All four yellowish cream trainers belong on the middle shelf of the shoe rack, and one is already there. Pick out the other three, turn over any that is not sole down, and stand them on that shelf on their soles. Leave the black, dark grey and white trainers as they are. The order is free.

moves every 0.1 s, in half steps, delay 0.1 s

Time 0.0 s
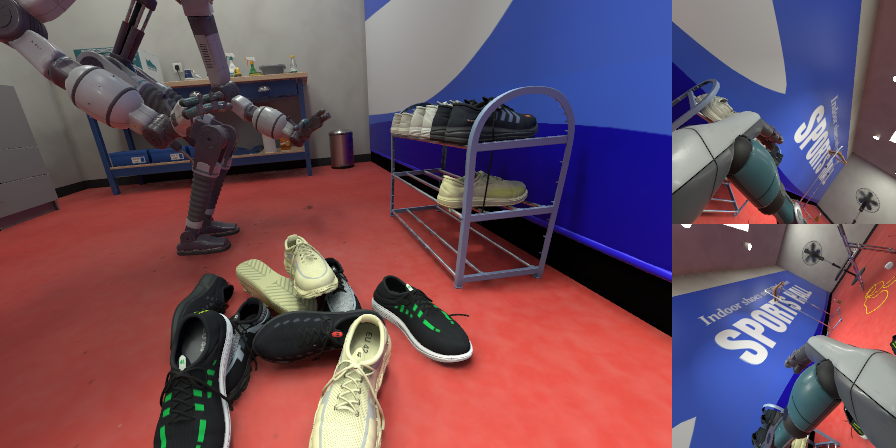C520 R418489481597486519518492402119t521486652i530630654m506630655e282426490 L469506602493496400407537504119t521513652i530370654m506370654e357464676

hold
R503500498497500502500
R509502495490500506500
R518504492480500509500
R526504490469500515500
R533504486457500522500
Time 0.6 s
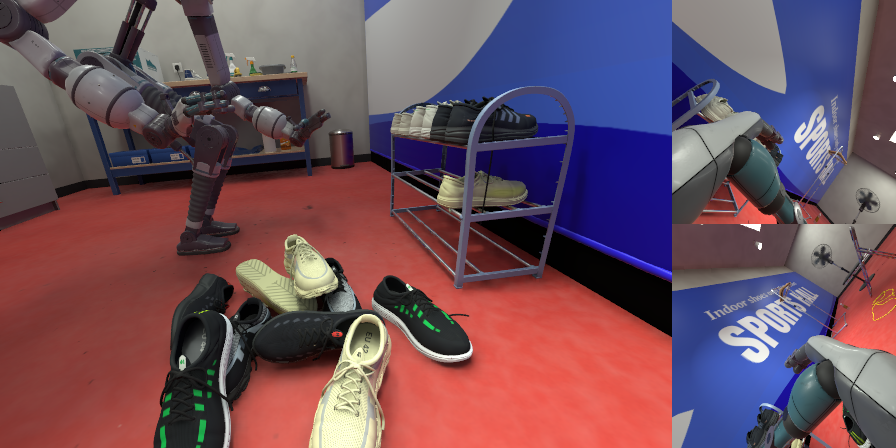C520 R422490480598496521519480404119t521486652i530630654m506630655e283427490 L469506602493496400407537504119t521513652i530370654m506370654e357464676

R538504481447500525500
R539504480442498528500
R538502481439498530500
R534498483439496530500
R531498485439496530500
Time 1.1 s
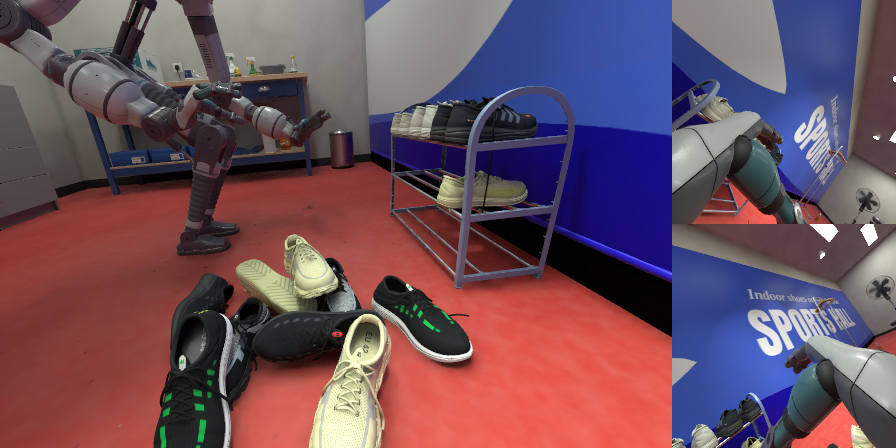C520 R431492475594530516531441426119t521486652i530630654m506630655e283428490 L469506602493496400407537504119t521513652i530370654m506370654e357464676

R528498484439496530500e498490485
R526498485440494531500e499488478
R526496485440494531500e498494492
R526498485441494530500e495504516
R526496485441494530500
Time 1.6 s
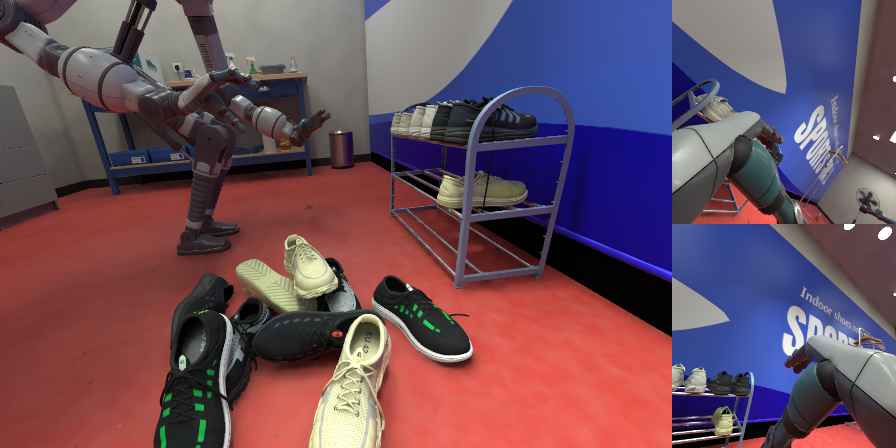C520 R438493470581558496554422467119t521486652i530630654m506630654e283427489 L469506602493496400407537505119t521513652i530370654m506370654e357464677

R526498485441492533500
R526498485441492533500
R526498485442494532500
R528498484443494534500
R530498483443494534500
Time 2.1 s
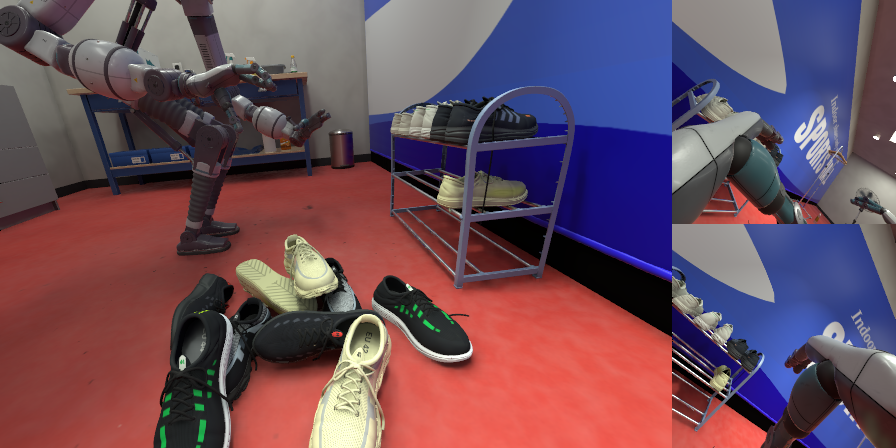C520 R445494465563570465576436511119t521486652i530630654m506630654e286435500 L469506602493496400407537504119t521513652i530370654m506370654e357464676

R532500480443494534500
R534502479444496536500
R531502478450498533500
R529502482457498529500e544540526
R522502486469500522500e536530515
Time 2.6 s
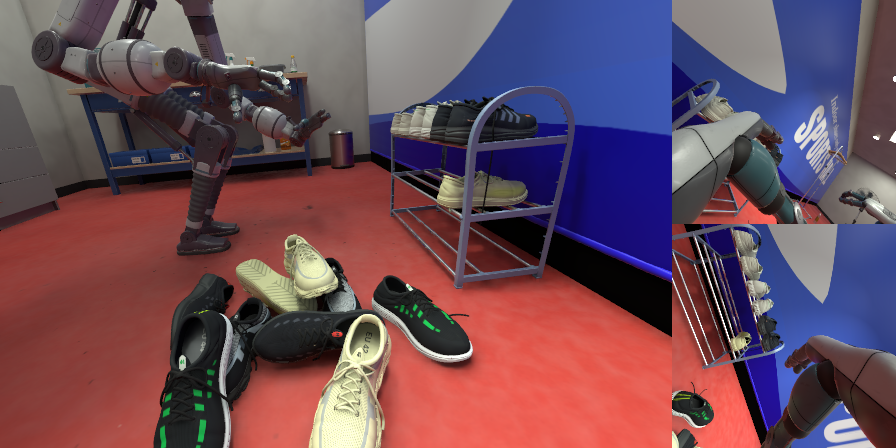C520 R452494458545562436589474537119t521486652i530630654m506630654e297447510 L469506602493496400407537504119t521513652i530370654m506370654e357464676

R516500491479500516500e526522510
R509500495489500509500e516512507
hold
hold
hold
R501502502 L500502500
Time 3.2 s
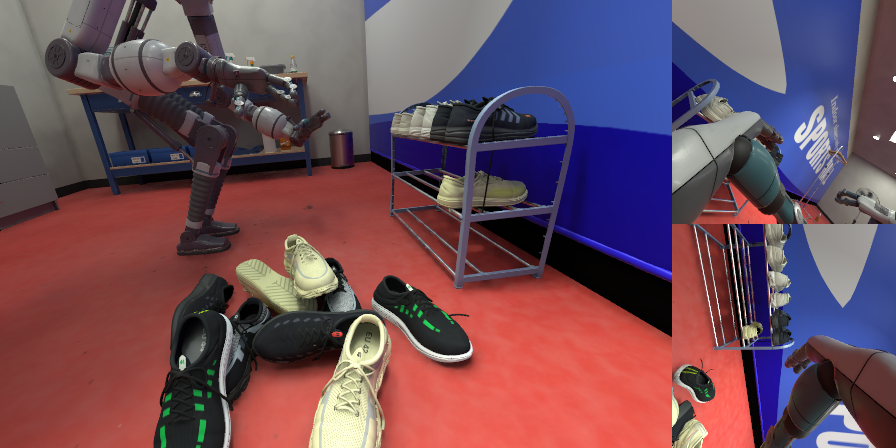C520 R454494456541558429590484540119t521486652i530630654m506630654e301450512 L469506602493496400407537504119t521513652i530370654m506370654e357464676

R501510502e499506494 L500510500e503506510
R500520500e497514490 L497520499e507512517
R497528499e496520489 L497530499e506522519
R498536501e498526492 L500536500e507528517
R498544501e501532493 L500544500e510536513
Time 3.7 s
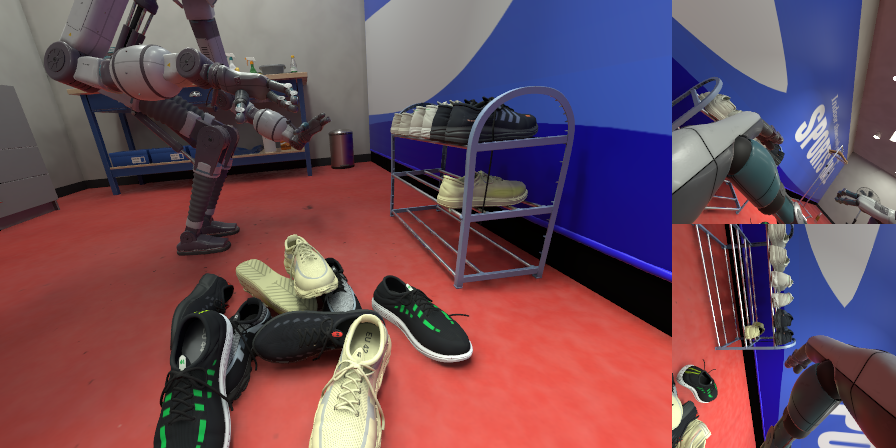C520 R454499456541558429590484540119t521486652i530630654m506630654e300452510 L468511602493496400407537505119t521513652i530370654m506370654e358466679

R500552500e502536495 L500552500e510538510
R500556500e503538496 L500556500e511540508
R500550500e503538496 L500550500501500502500e508540510
R500544500499500503500e502536495 L498544501e504540511
R500542500e502536495 L498542501e504540511
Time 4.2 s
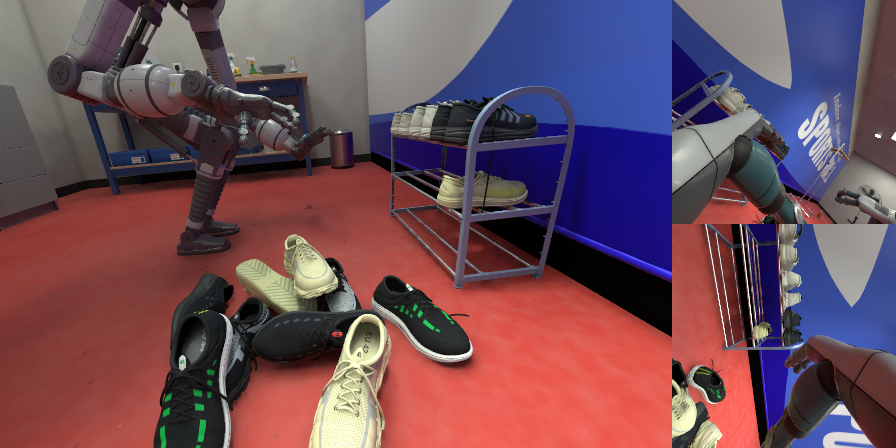C520 R454512457541558429591484540119t521486652i530630654m506630654e300462509 L468524602493496400407537505119t521513652i530370654m506370654e360477682

R500544500500500500500e501536497 L500544500e505542509
R500546500e501536497 L502546499e507542508
R500542500e501536497 L500542500e506542510
R500540500e501536497 L500540500e504542511
R499542498e501536497 L500542500e504542511
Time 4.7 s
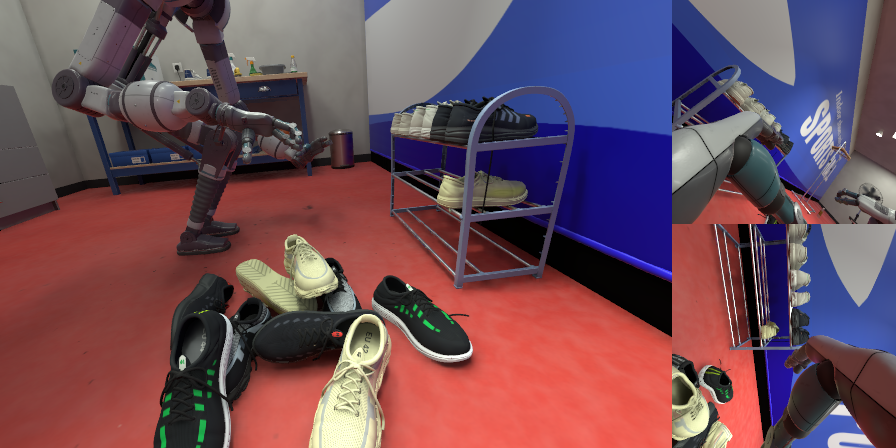C520 R454525457540558429591485539119t521486652i530630654m506630654e301473508 L468537602493496400407537505119t521513652i530370654m506370654e362489685

R500542500e501536497 L500544500e505544509
R500544500e502538499 L500544500e505544509
R500542500e502538499 L500542500e504544511
R500544500e502538499 L500542500e504544511
R502542499e502536499 L501542502e504542511
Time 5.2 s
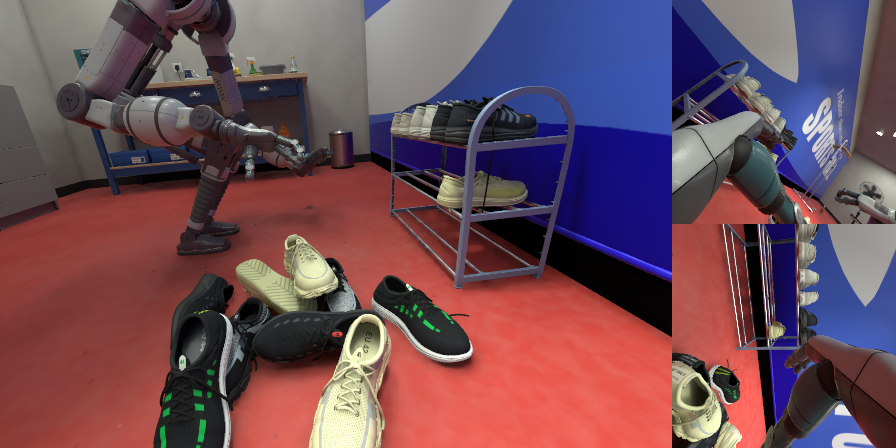C520 R454535456540558429591485539119t521486652i530630654m506630654e301481508 L468547602493496400407537505119t521513652i530370654m506370654e363499687

R502542499e502536499 L501542502e506542510
R500542500e502536499 L500542500e506542510
R501542502e503536501 L500542500e506542510
R501540502e503534501 L502538499e506540510
R503538501e503534501 L502536499e506540510
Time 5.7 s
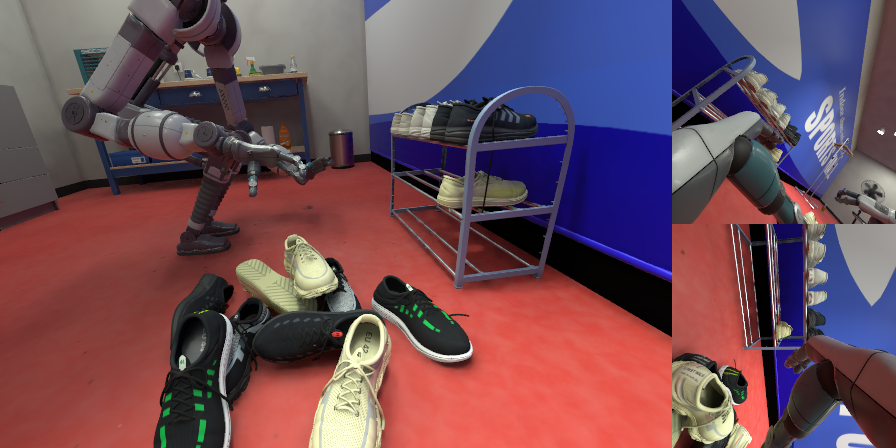C520 R454546456540558429591485539119t521486652i530630654m506630654e301490508 L468558602493496400407536505119t521513652i530370654m506370654e364510690

R502538499e502534499 L500538500e508540510
R500540500e503534501 L501542502499500498500e508538510
R500542500e501532502 L503540501e509538509
R500542500e504532503 L502540499e509536509
R502538499e503530501 L500536500e508532510
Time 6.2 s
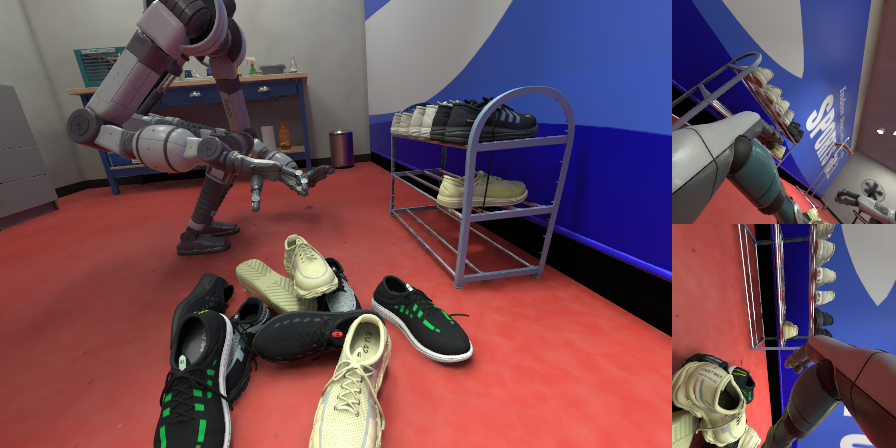C520 R454557456540558429591485539119t521486652i530630654m506630654e302501508 L469570602493496400407537504119t521513652i530370654m506370654e366522693

R501530502e500526500 L500530500e507528512
R501522502e499518498 L501520502e508518510
R500512500e499508498 L500512500e507508508
R499506498e499502498 L500506500e506500503
hold
